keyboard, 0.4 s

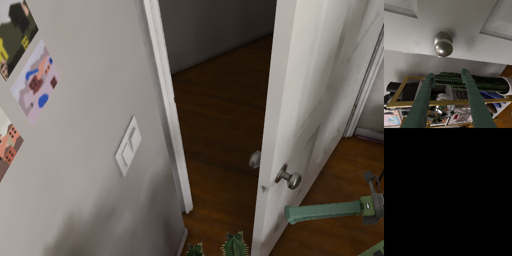R 192 1415 543, -98 21 -1, 20 94 27, 94. Camera 2297, -6 86 51, 100 7 0

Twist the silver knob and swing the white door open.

> d3 f2 s10 q2 z13
